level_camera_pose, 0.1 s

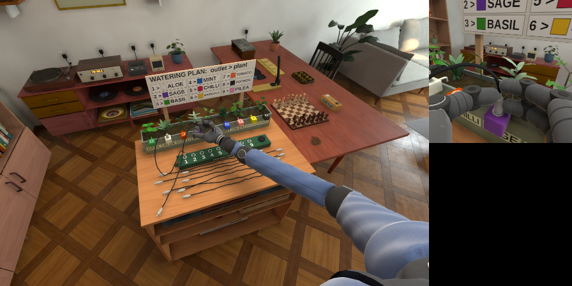R -100 761 852, -68 13 72, 72 -1 69, 1, tips 0 -14 158, 15 8 160, -15 13 160. Base. Camera 920, 0 73 69, 100 0 0
R475690463432513572572499569001t500500500i500500500m500500500 B500500500

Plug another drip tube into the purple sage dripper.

R477690461431513571572498570020t500490501i500514500m500508501
